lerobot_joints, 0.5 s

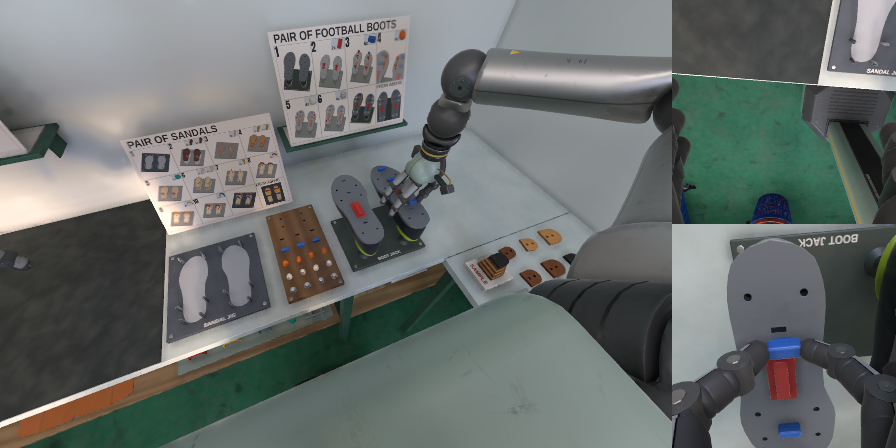R joints 118 66 -122 110 -78 10 42, 471 -385 167, 0 4 -100, 1 100 4, 18, tips 0 -18 144, 23 78 145, 0 17 146, -23 77 145. L joints -15 133 16 109 -70 37 -142, 453 423 333, 0 0 -100, 0 -100 0, 126, tips 0 76 145, 23 -74 147, 0 -74 147, -23 -74 147. Torso joints 760. Base. Head -21 53. Camera 123 -27 661, 56 -22 -80, -36 -93 0
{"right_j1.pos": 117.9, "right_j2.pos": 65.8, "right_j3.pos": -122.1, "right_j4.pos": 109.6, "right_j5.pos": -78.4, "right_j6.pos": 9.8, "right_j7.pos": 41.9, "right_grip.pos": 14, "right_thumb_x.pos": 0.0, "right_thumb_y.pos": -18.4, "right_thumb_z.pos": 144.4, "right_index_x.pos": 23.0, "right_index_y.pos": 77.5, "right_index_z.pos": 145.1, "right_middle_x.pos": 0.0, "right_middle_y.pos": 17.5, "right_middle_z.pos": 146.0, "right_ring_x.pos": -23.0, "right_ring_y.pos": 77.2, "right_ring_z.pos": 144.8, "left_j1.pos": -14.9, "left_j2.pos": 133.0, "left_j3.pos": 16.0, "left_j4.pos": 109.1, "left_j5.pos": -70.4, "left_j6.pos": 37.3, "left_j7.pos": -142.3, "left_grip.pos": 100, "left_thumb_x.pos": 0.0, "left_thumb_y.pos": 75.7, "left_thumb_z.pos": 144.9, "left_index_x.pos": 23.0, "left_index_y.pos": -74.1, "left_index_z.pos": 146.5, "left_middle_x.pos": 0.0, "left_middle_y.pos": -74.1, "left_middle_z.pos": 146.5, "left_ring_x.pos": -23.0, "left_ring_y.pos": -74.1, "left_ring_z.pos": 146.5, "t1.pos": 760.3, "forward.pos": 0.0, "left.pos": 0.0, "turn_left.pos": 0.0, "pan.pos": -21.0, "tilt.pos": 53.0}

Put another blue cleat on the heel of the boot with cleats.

{"right_j1.pos": 119.1, "right_j2.pos": 65.8, "right_j3.pos": -124.5, "right_j4.pos": 110.0, "right_j5.pos": -77.3, "right_j6.pos": 9.1, "right_j7.pos": 42.7, "right_grip.pos": 3, "right_thumb_x.pos": 0.0, "right_thumb_y.pos": -5.5, "right_thumb_z.pos": 139.4, "right_index_x.pos": 23.0, "right_index_y.pos": 77.1, "right_index_z.pos": 145.3, "right_middle_x.pos": 0.0, "right_middle_y.pos": -2.6, "right_middle_z.pos": 137.9, "right_ring_x.pos": -23.0, "right_ring_y.pos": 77.3, "right_ring_z.pos": 144.7, "left_j1.pos": -14.9, "left_j2.pos": 133.0, "left_j3.pos": 16.0, "left_j4.pos": 109.1, "left_j5.pos": -70.4, "left_j6.pos": 37.3, "left_j7.pos": -142.3, "left_grip.pos": 100, "left_thumb_x.pos": 0.0, "left_thumb_y.pos": 75.7, "left_thumb_z.pos": 144.9, "left_index_x.pos": 23.0, "left_index_y.pos": -74.1, "left_index_z.pos": 146.5, "left_middle_x.pos": 0.0, "left_middle_y.pos": -74.1, "left_middle_z.pos": 146.5, "left_ring_x.pos": -23.0, "left_ring_y.pos": -74.1, "left_ring_z.pos": 146.5, "t1.pos": 760.2, "forward.pos": -0.1, "left.pos": 0.0, "turn_left.pos": 0.0, "pan.pos": -21.0, "tilt.pos": 53.0}
